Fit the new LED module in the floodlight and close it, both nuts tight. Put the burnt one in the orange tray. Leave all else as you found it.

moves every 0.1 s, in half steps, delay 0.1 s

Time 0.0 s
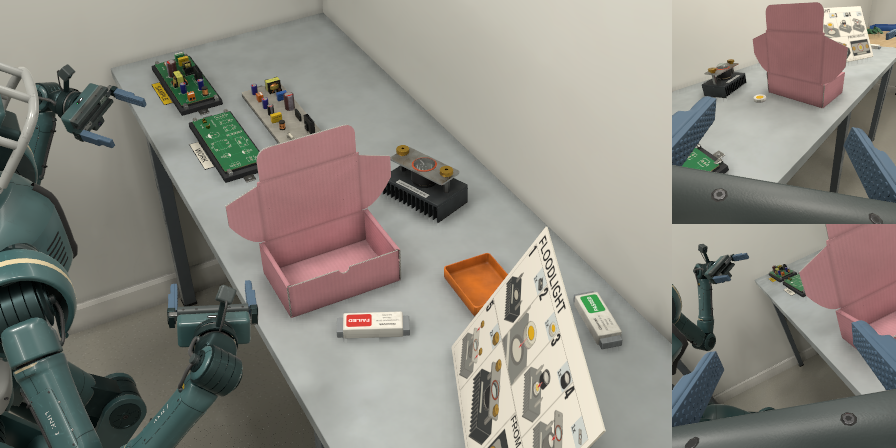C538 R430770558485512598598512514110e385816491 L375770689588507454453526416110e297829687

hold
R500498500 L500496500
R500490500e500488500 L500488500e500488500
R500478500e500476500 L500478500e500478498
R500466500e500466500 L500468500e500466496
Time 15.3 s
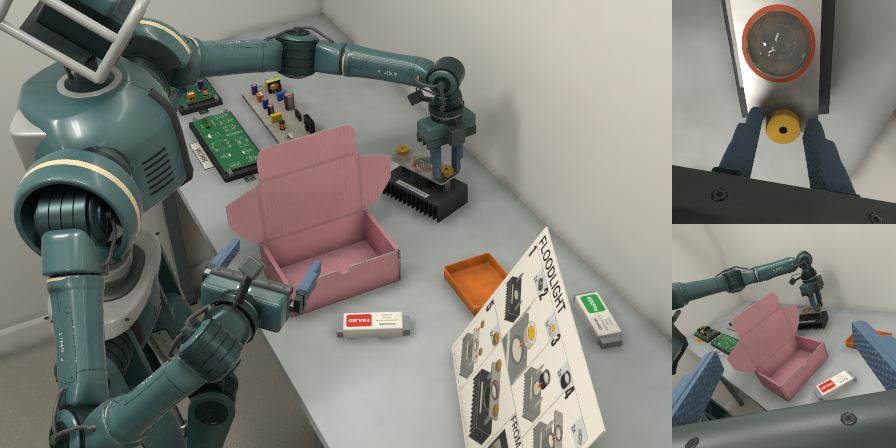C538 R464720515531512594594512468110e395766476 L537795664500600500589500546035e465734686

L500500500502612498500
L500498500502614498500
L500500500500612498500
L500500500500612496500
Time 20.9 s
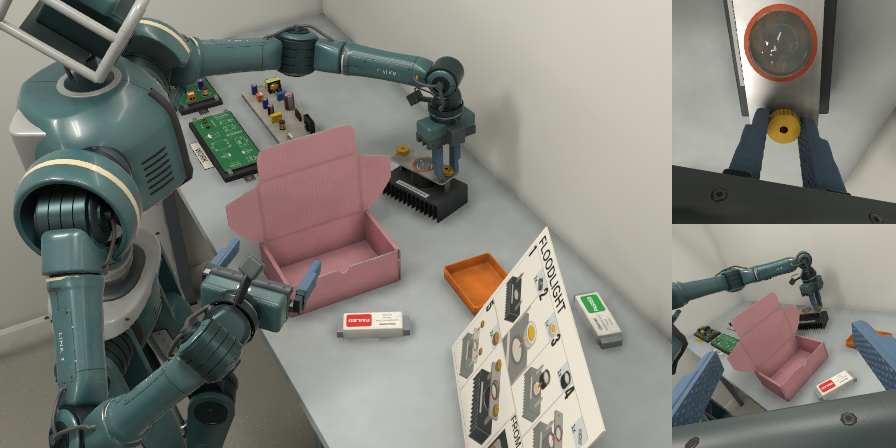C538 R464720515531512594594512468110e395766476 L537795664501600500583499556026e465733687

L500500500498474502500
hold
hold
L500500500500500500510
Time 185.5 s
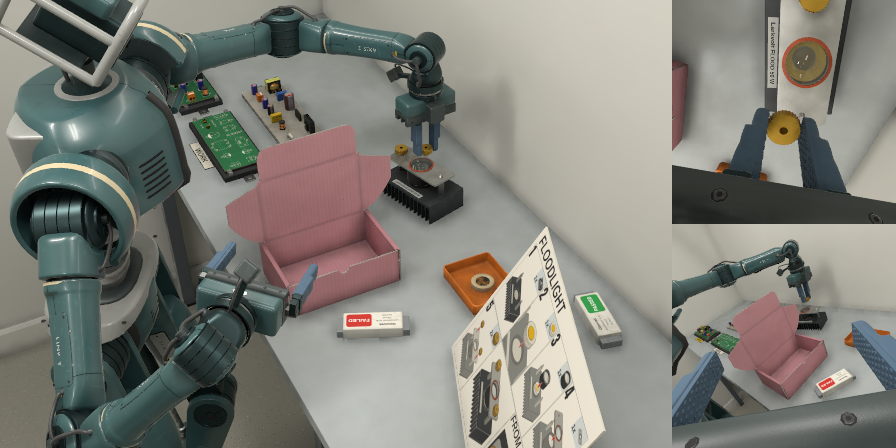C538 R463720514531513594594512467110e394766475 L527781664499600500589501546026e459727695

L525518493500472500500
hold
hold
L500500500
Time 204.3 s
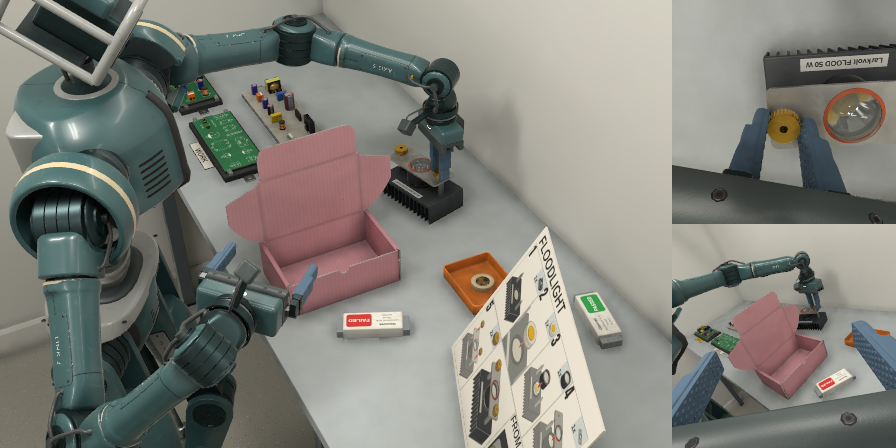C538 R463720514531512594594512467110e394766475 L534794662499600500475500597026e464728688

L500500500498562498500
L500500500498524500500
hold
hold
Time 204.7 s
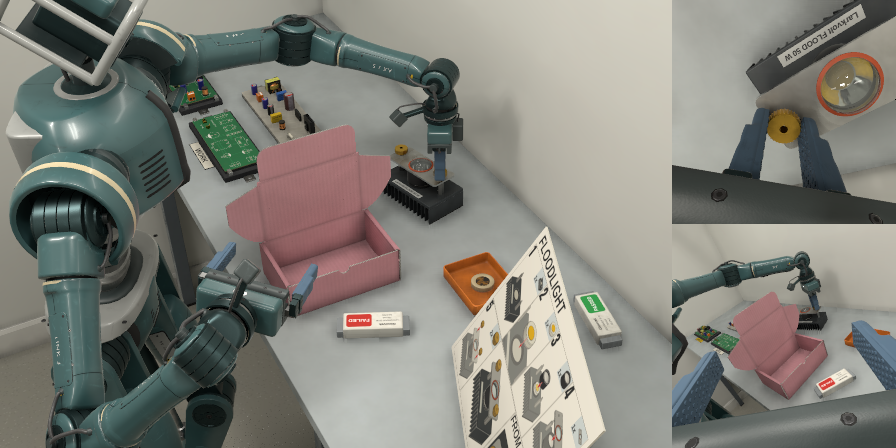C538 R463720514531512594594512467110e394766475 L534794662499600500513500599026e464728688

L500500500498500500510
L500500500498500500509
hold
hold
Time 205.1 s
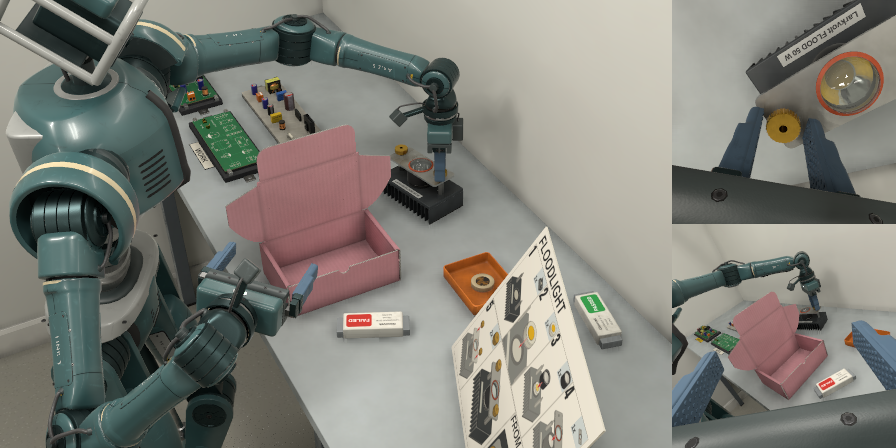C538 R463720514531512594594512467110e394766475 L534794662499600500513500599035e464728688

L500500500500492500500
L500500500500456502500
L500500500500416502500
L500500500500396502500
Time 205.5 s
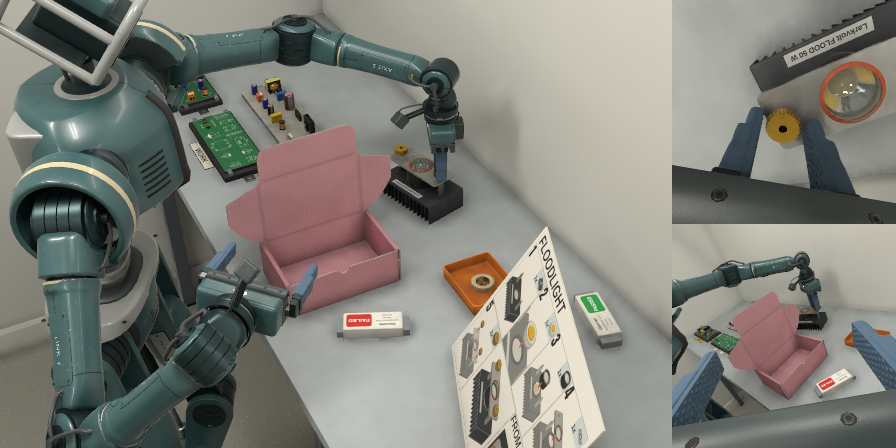C538 R463720514531512594594512467110e394766475 L534794662499600499491501600035e464728688

L500500500500392502500
L500500500500392502500
L500500500500392502500
L500500500500392502500
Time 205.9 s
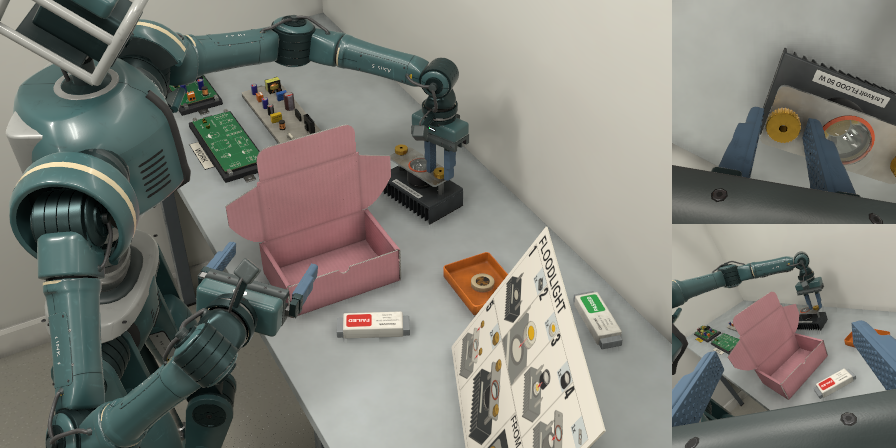C538 R463720514531512594594512467110e394766475 L534794662500600499430501571035e464728688

L500500500500392504500
L500500500500392504500
L500500500500392502500
L500500500500392502500
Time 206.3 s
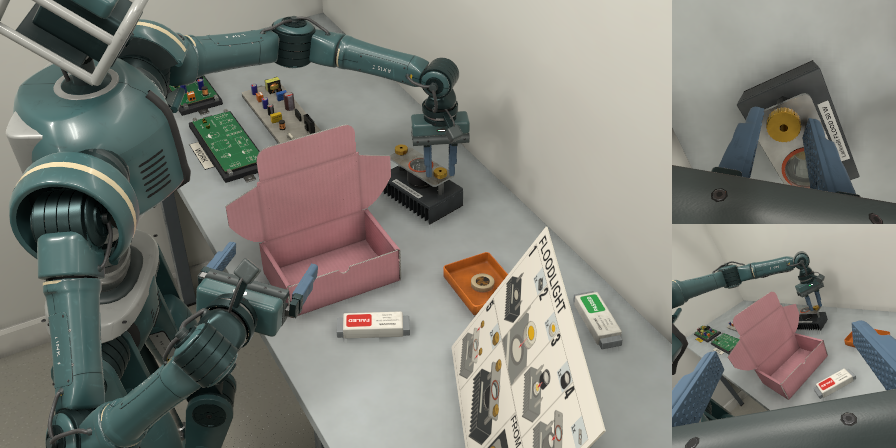C538 R463720514531512594594512467110e394766475 L534794662500600500400500500035e464729688

L500500500500392502500
L500500500500390502500
L500500500500392502500
L500500502500392502500
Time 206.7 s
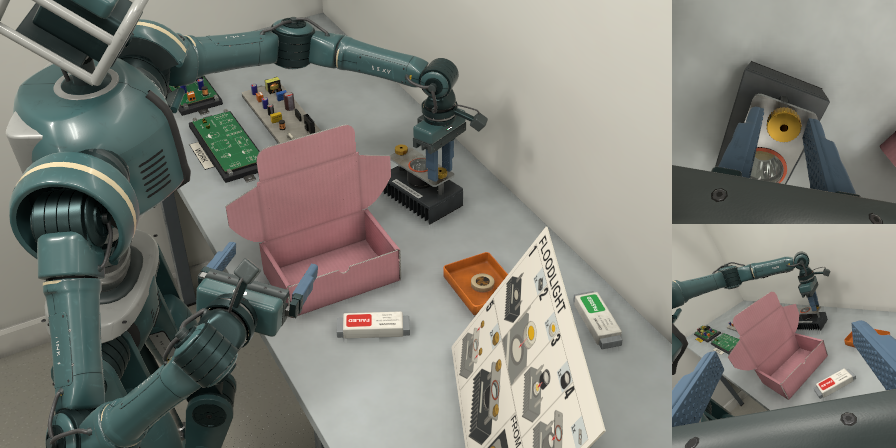C538 R463720514531512594594512467110e394766475 L534794662500600500438500422035e463729688

L500500500500392502500
L500500500500392502500
L500500500500392502500
L500500500500392502500
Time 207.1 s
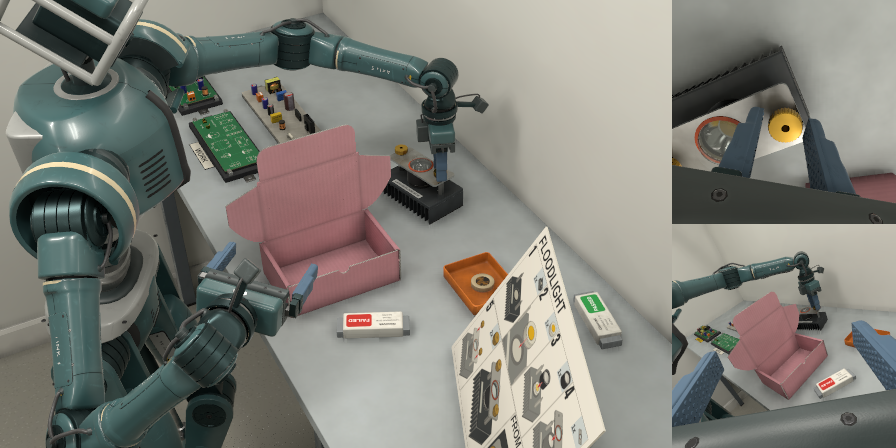C538 R463720514531512594594512467110e394766475 L534794662501600500512500401035e463730688

L500500500500392502500
L500500500500392504500
L500500500500392504500
L500500500500392502500e502496500
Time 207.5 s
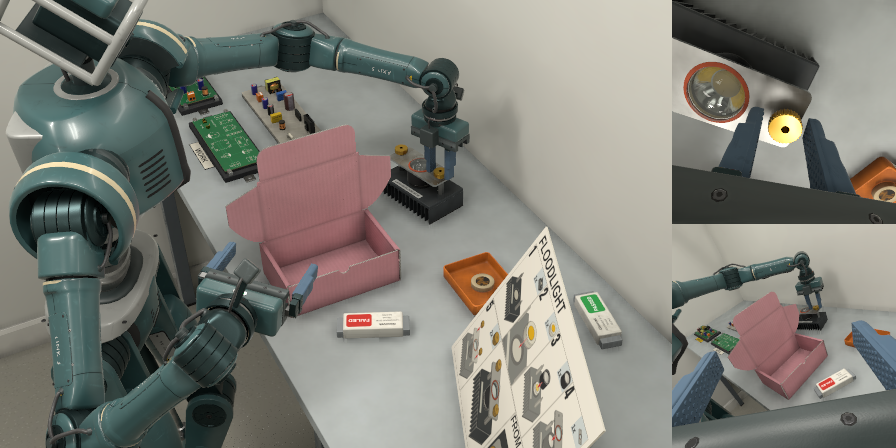C538 R463720514531512594594512467110e394766475 L534794662500600501579501439035e463731688

L500500500500392502500
L500500500500392502500
L500500500500398502500
L500500500500436502500
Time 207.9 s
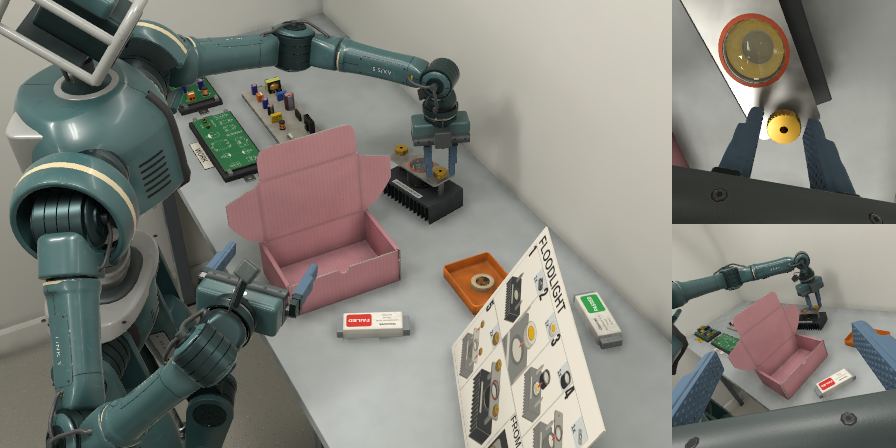C538 R463720514531512594594512467110e394766475 L534794662499600501599500513035e464731688

L500500500500476500500
hold
L500500500500500500465
hold
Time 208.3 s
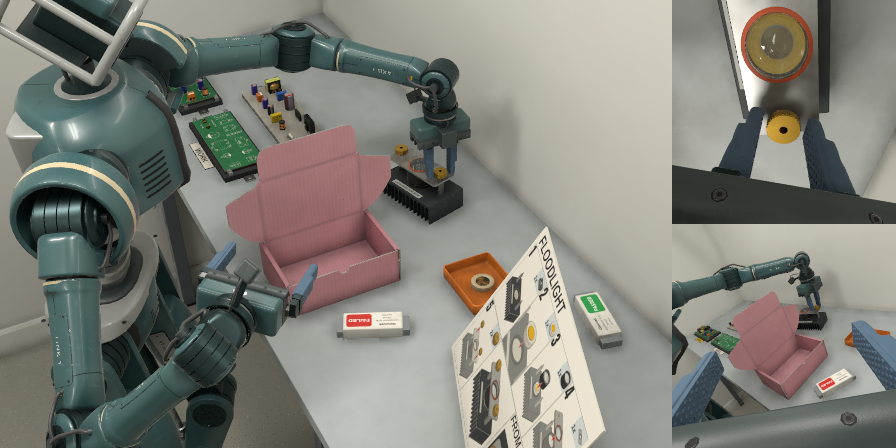C538 R463720514531512594594512467110e394766475 L534794662500600501595500532035e463731688

hold
hold
L500500500500508500500
L500500500500544498500
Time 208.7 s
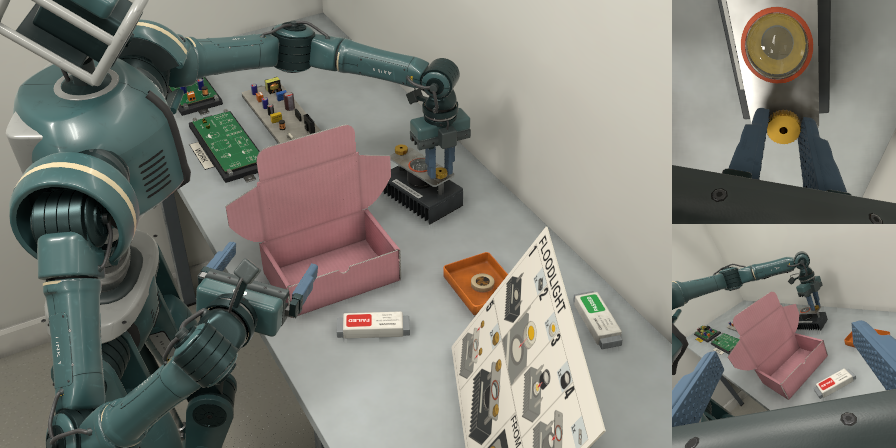C538 R463720514531512594594512467110e394766475 L534795662499600501595500532027e463731688

L500500500500584498500
L500500500500604498500
L500500498500608498500
L500500498500608496500
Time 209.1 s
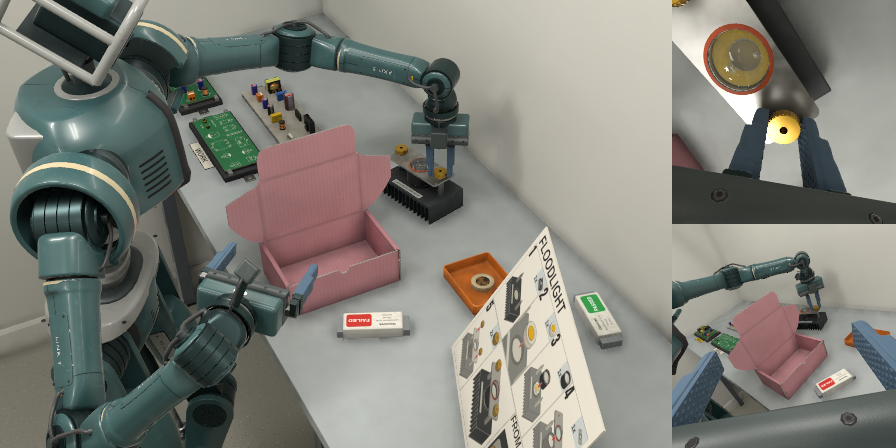C538 R463720514531512594594512467110e394766475 L534795662499600501596501472027e464731687

L498500498500610496500
L498500500500610498500
L498500500498608498500
L498500500498608498500
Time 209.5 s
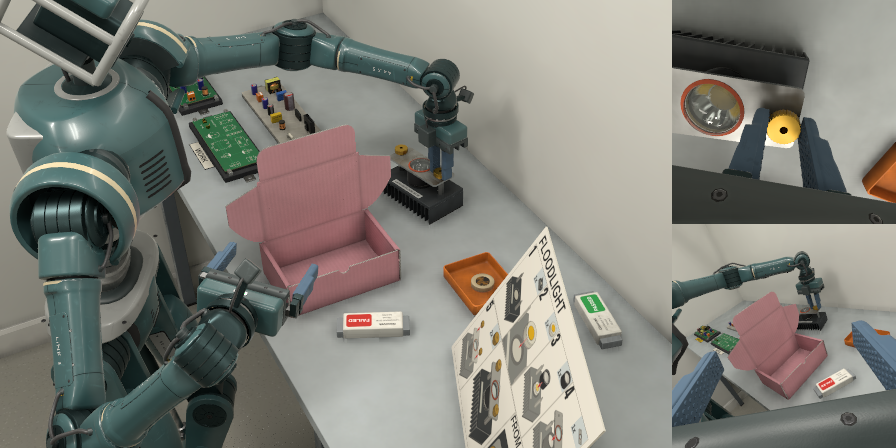C538 R463720514531512594594512467110e394766475 L534795662500600501556501417027e464730688

L498500500498608498500
L498500500498608498500
L498500500498608498500
L498500502500608498500
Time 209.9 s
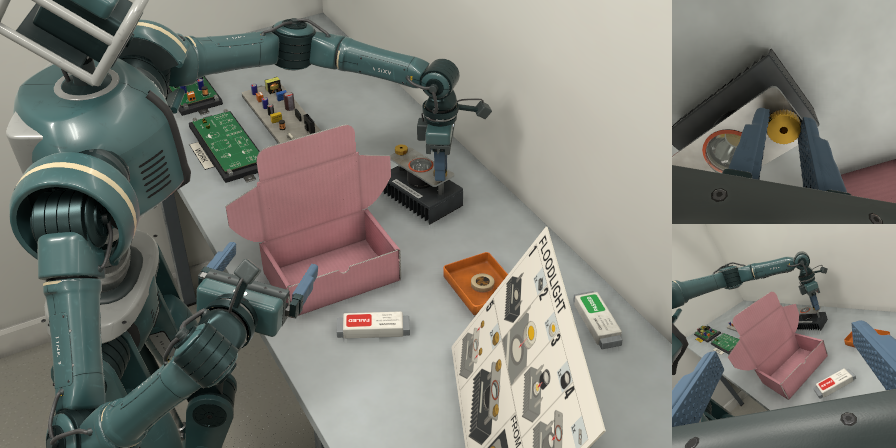C538 R463720514531512594594512467110e394766475 L534795662500600501471501404027e464730688

L498500502500608498500
L498500502500610498500
L498500502500610498500
L498500502500608496500
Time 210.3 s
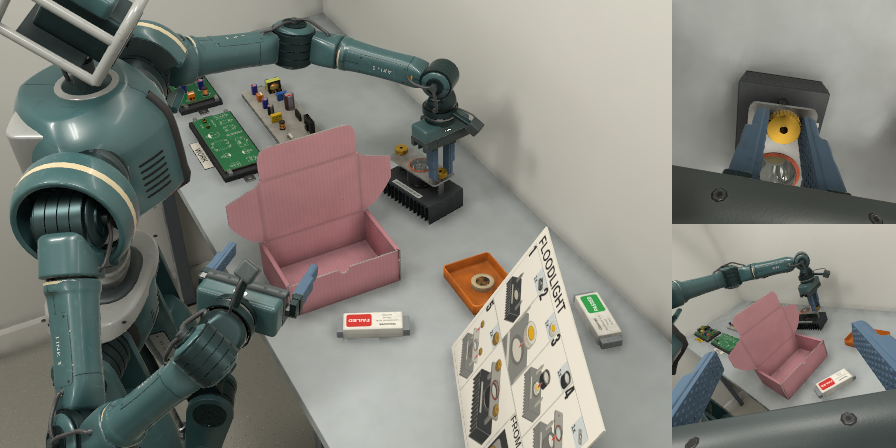C538 R463720514531512594594512467110e394766475 L534795662500600500416500446026e464729688

L498500502500606496500
L498500502500608496500
L500500502500608496500
L500500502500608496500
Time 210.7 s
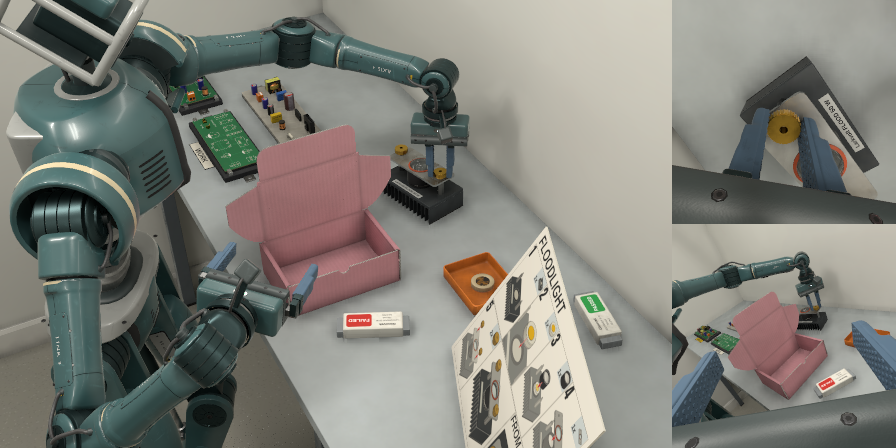C538 R463720514531512594594512467110e394766475 L534795662500600499405500531026e464729688

L500500502500608496500
L500500502500608496500
L500500502500608496500
L500500502498608496500
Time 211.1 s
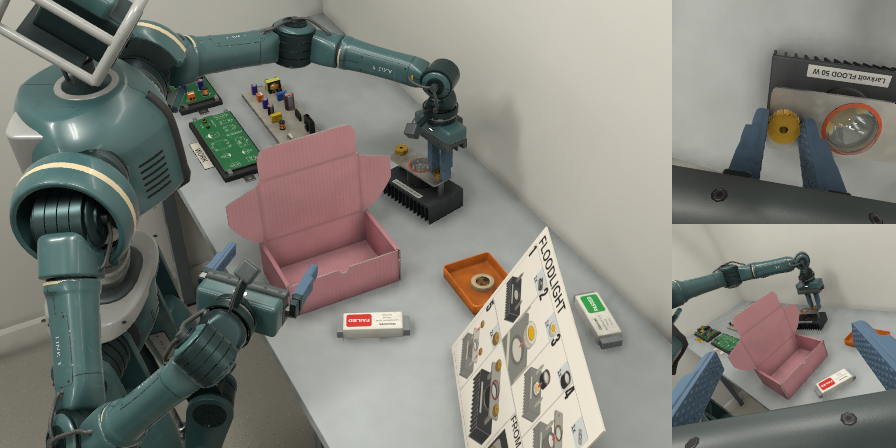C538 R463720514531512594594512467110e394766475 L534795662499600500456500590026e464729688

L500500502498602496500
L500500502498564498500
hold
L500500500498504500500
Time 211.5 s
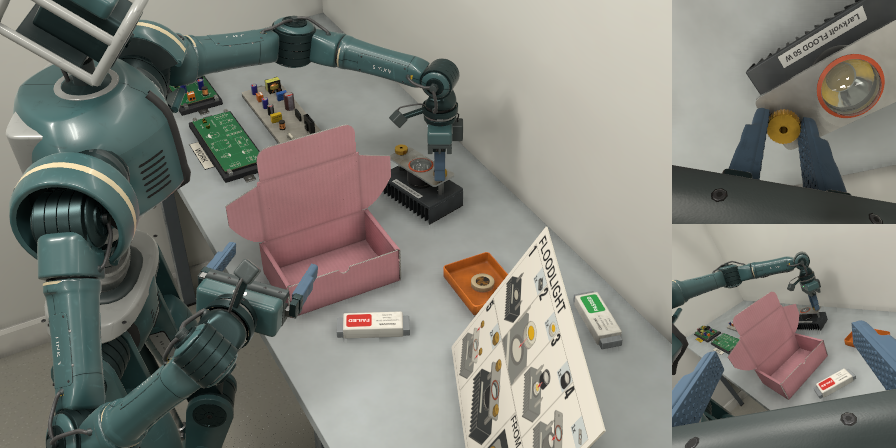C538 R463720514531512594594512467110e394766475 L534795662499600500512500599026e464728688

hold
hold
L500500500498500500510
L500500500498500500509
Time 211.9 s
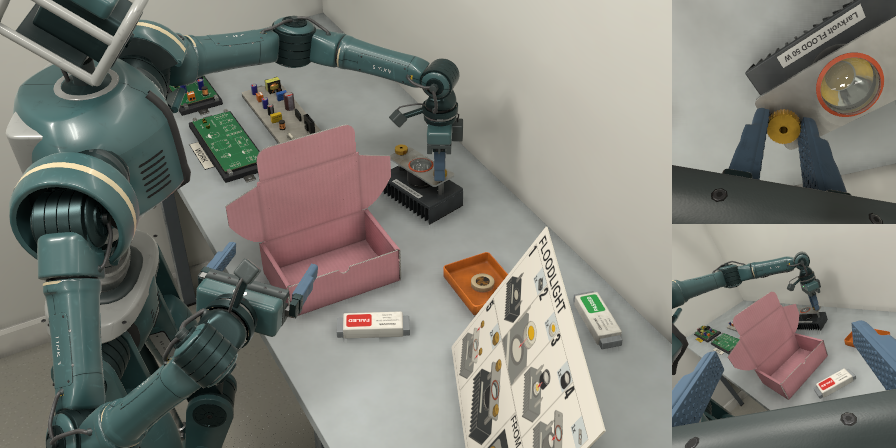C538 R463720514531512594594512467110e394766475 L534795662499600500513500599026e464728688

hold
L500500500
L500500500500492500500
L500500500500452500500
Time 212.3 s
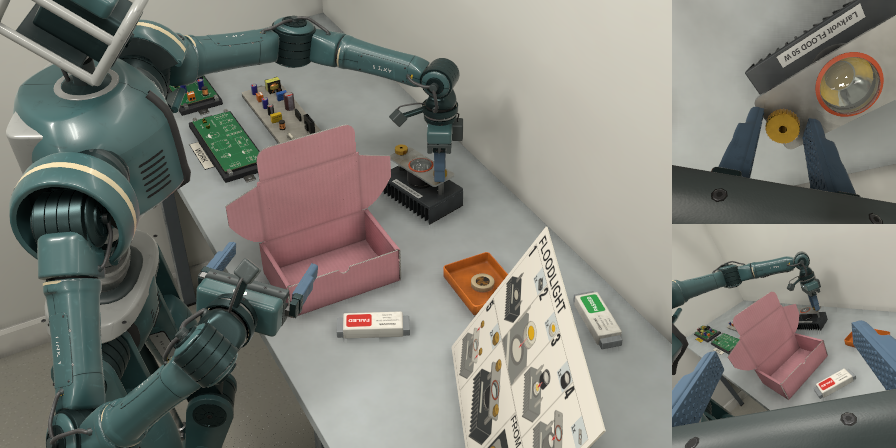C538 R463720514531512594594512467110e394766475 L534795662499600500513501599035e464728688

L500500500500412502500e500492502
L500500500500392504500
L502498500500386504500
L500500498500386502500
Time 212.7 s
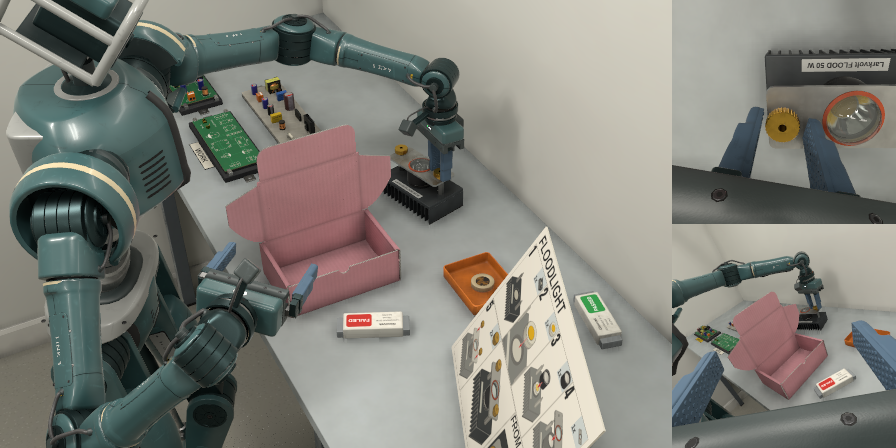C538 R463720514531512594594512467110e394766475 L534795662499600499451500587035e464728688

L500500500500386502500
L500500500500386502500
L500500500500386502500
L500500500500386502500
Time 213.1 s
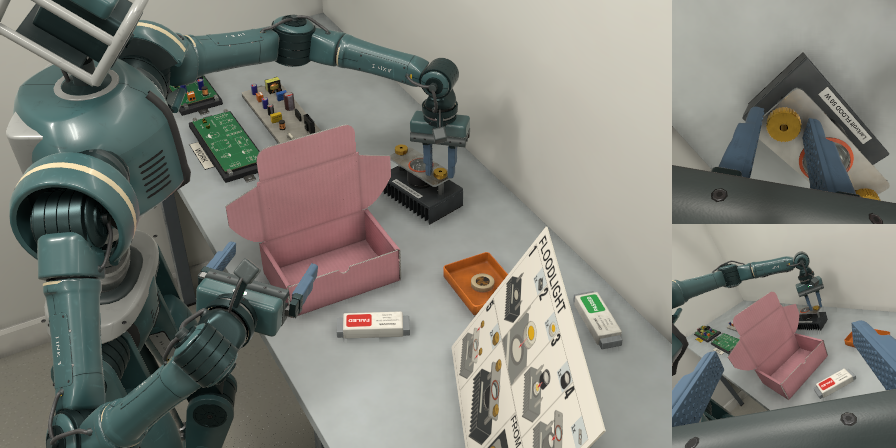C538 R463720514531512594594512467110e394766475 L534795662500600500405500532035e464728688

L500500500500386502500
L500500500500386502500
L500500500500386502500
L500500500500386502500
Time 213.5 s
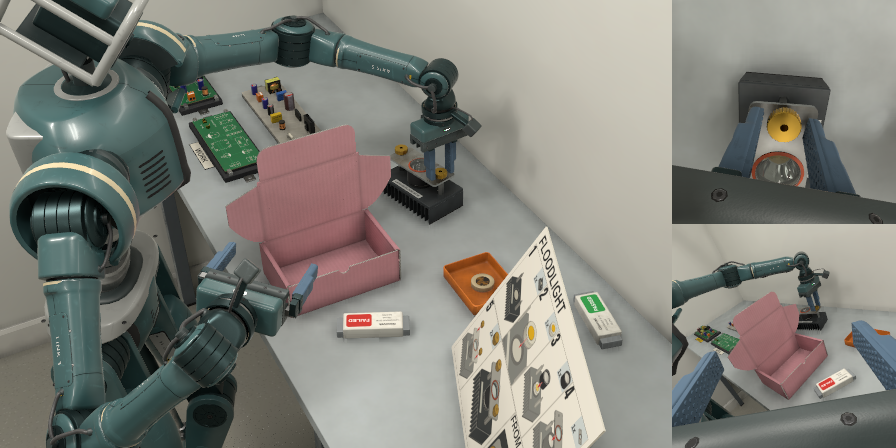C538 R463720514531512594594512467110e394766475 L534795662501600500413501451035e463729688

L500500500498386502500
L500500500498388502500
L500500500500386504500
L500500500500386504500
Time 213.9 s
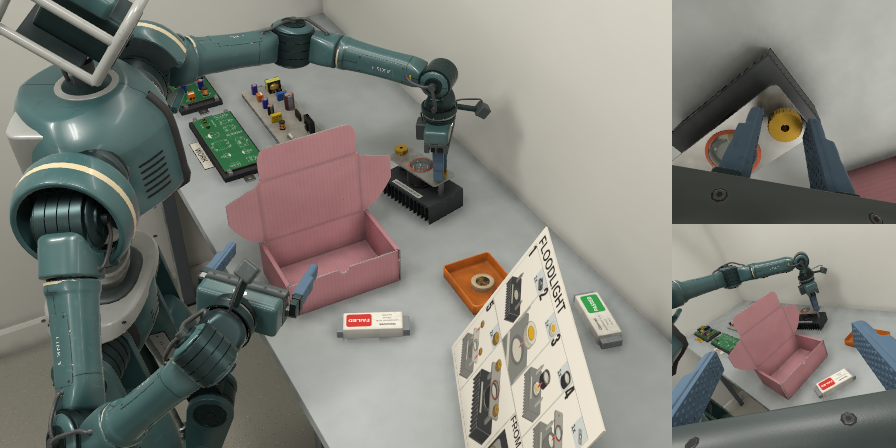C538 R463720514531512594594512467110e394766475 L534795662501600500487500401035e463729689

L500500500500386502500
L500500502500386502500
L500500500500386502500
L500500500500386504500
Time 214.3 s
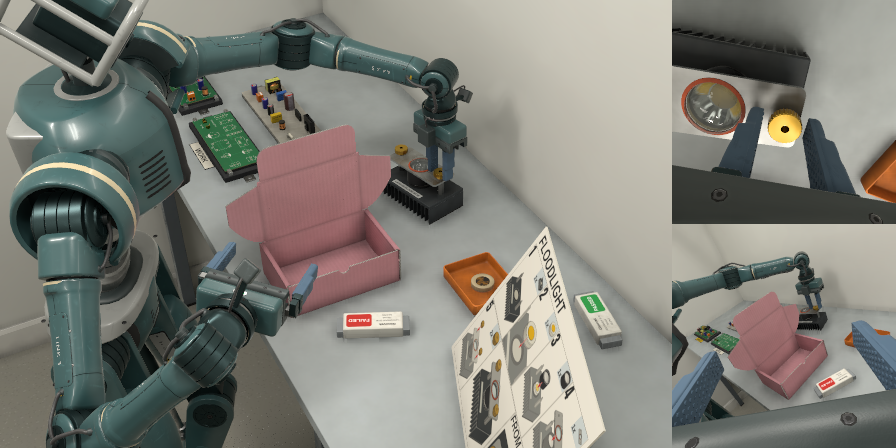C538 R463720514531512594594512467110e394766475 L534795662500600500557500418035e463730688

L500500500500386504500
L500500500500386502500
L498502500500386502500
L498500500500386502500
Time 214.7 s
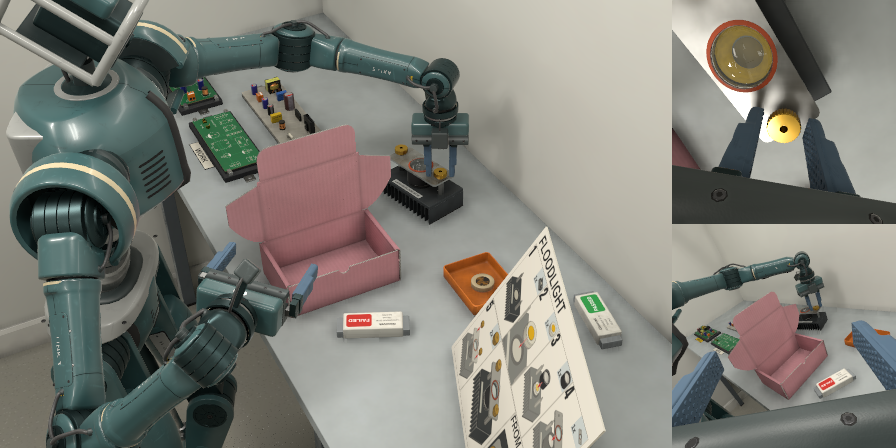C538 R463720514531512594594512467110e394766475 L534795662500600501600500497035e463731688

L500500500500394502500
L502500500500434502500
L500500500500474502500
hold
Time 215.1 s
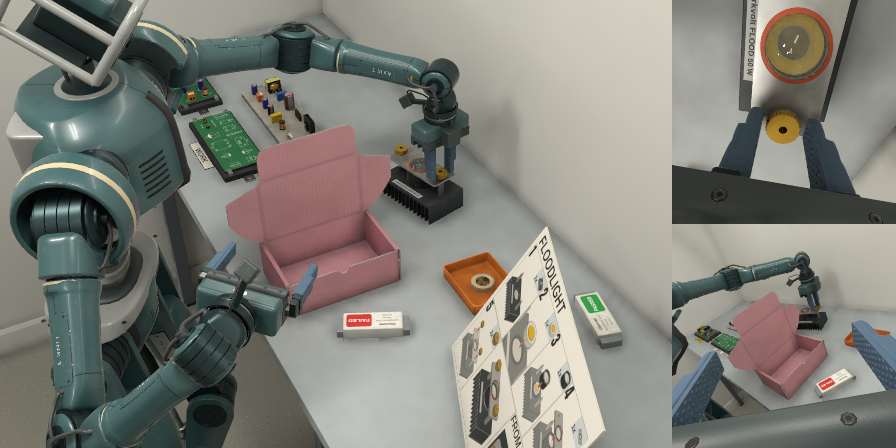C538 R463720514531512594594512467110e394766475 L534795662499600500583500555035e463732688

L500500498500500500465
L500500500
hold
hold
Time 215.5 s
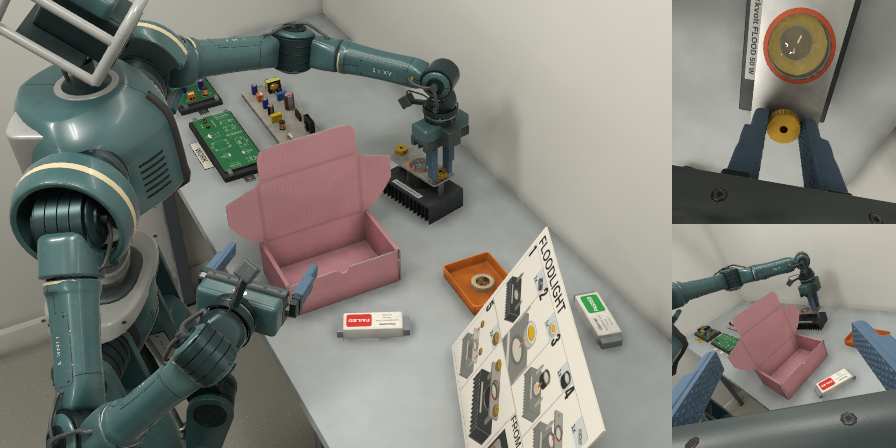C538 R463720514531512594594512467110e394766475 L534795662499600500583500556027e463732687

L500500500500508500500
L500500500500548498500
L500500500500590498500
L500500500500608498500
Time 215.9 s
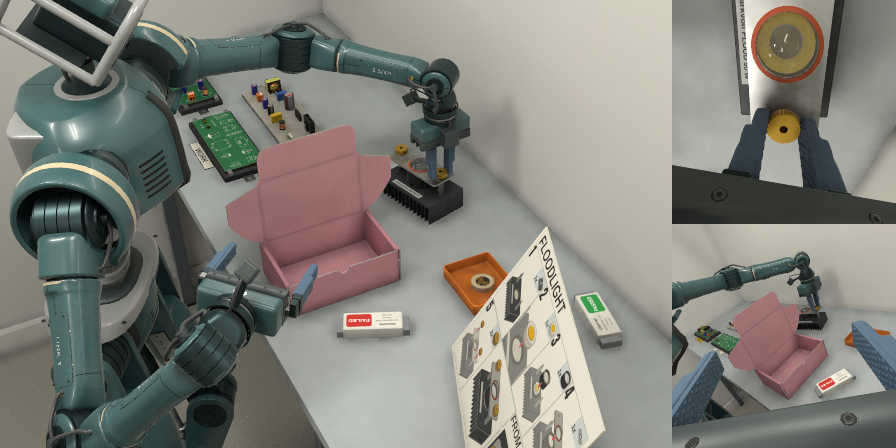C538 R463720514531512594594512467110e394766475 L534795662499600500594500535027e463732687

L500500500500612496500
L500500500500614496500
L500500500500614496500
L498500500500614496500
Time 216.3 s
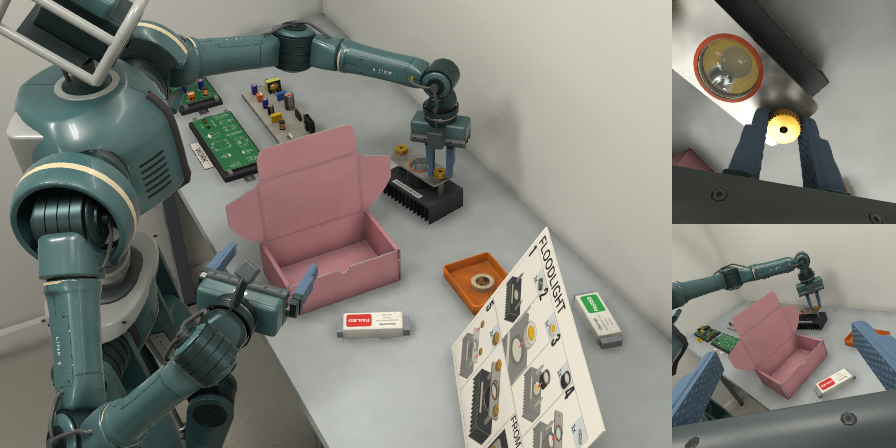C538 R463720514531512594594512467110e394766475 L534795662499600501590501455027e464731687

L498500500500614496500
L498500500500614496500
L498500500500614496500
L498500500498614498500
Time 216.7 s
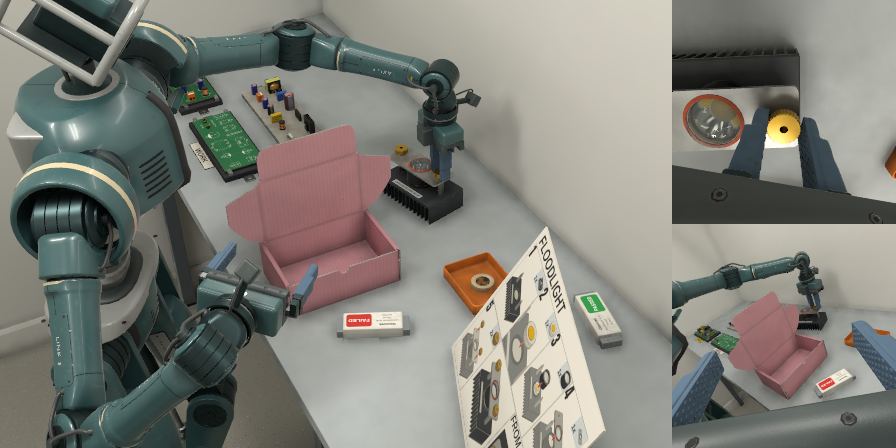C538 R463720514531512594594512467110e394766475 L534795662501600501527501404027e464730688

L498500500498614498500
L498500502498614498500
L498500502498614498500
L498500502500614498500
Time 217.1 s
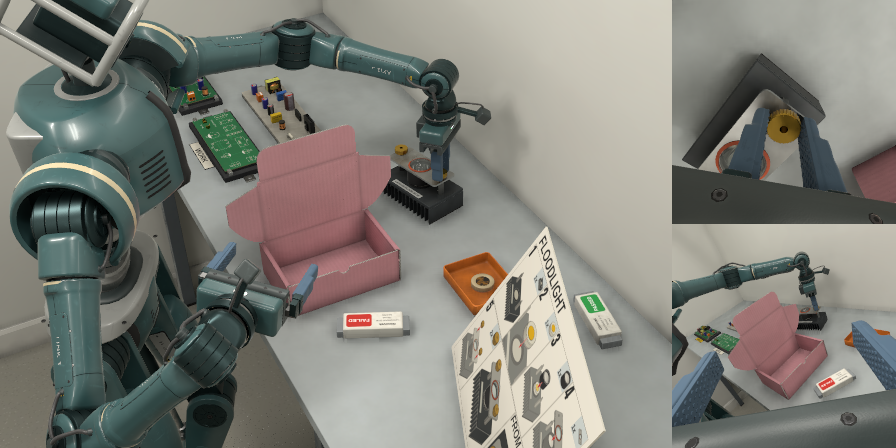C538 R463720514531512594594512467110e394766475 L534795662501600500447501415027e463730688

L498500502500614498500
L498500502500614498500
L498500502500614496500
L498500502500614496500
